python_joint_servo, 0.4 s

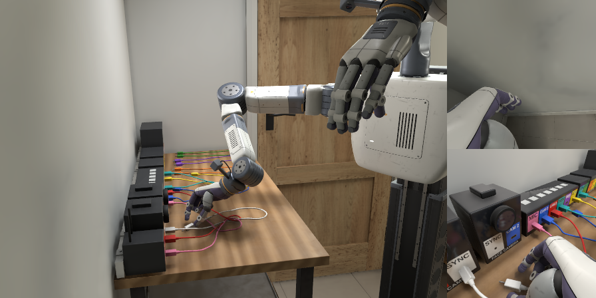R joints 92 58 -123 115 -148 88 -2, 541 -378 31, 60 -2 -80, -3 -100 0, 19, tips 15 23 125, 15 71 126, 7 43 74, -10 40 66, -21 39 60. L joints 111 35 -71 85 76 -98 47, 602 171 432, 0 0 -100, -100 0 0, 96, tips 15 12 123, 21 -106 124, 4 -106 125, -13 -107 122, -28 -104 102. Torso joints 694. Base. Camera 1104 463 551, -61 -74 -29, -77 64 -2
right.servo_j([1.598, 1.004, -2.154, 2.014, -2.590, 1.543, -0.027])
right.gripper.move(0.019)
right.move_thumb(0.015, 0.023, 0.125)
right.move_index(0.015, 0.071, 0.126)
right.move_middle(0.007, 0.043, 0.074)
right.move_ring(-0.010, 0.040, 0.066)
right.move_little(-0.021, 0.039, 0.060)
left.servo_j([1.944, 0.609, -1.245, 1.481, 1.333, -1.714, 0.820])
left.gripper.move(0.096)
left.move_thumb(0.015, 0.012, 0.123)
left.move_index(0.021, -0.106, 0.124)
left.move_middle(0.004, -0.106, 0.125)
left.move_ring(-0.013, -0.107, 0.122)
left.move_little(-0.028, -0.104, 0.102)
torso.move(0.694)
base.move(0.000, 0.000, 0.000)

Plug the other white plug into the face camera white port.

right.servo_j([1.597, 1.033, -2.172, 2.027, -2.647, 1.493, -0.055])
left.servo_j([1.945, 0.608, -1.245, 1.482, 1.333, -1.714, 0.821])
